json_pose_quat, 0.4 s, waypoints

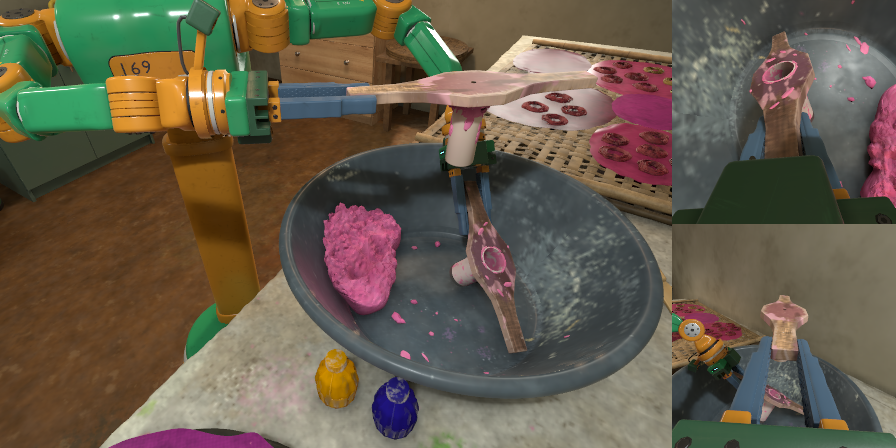R 418 256 370, 8 100 -4, 100 -8 0, 25. L 363 471 108, 62 -3 -78, -6 -100 -1, 28. Camera 825 144 537, -76 15 -63, 21 98 -2
{"right": {"position": [0.418, 0.256, 0.370], "rotation": [0.469, -0.529, -0.489, -0.510], "gripper": 0.025}, "left": {"position": [0.363, 0.471, 0.108], "rotation": [0.004, 0.944, -0.030, 0.330], "gripper": 0.028}}

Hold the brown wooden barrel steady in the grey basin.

{"right": {"position": [0.418, 0.256, 0.371], "rotation": [0.471, -0.528, -0.488, -0.512], "gripper": 0.000}, "left": {"position": [0.361, 0.470, 0.099], "rotation": [0.003, 0.946, -0.031, 0.324], "gripper": 0.000}}
